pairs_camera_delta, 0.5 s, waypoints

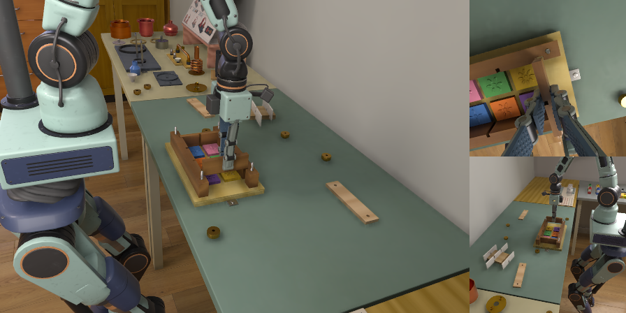R -20 7 912, -7 86 51, 38 50 -78, 11. Base. Camera 564, 6 -86 -51

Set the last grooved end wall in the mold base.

position x=+0 y=+4 z=+2 grip=-11
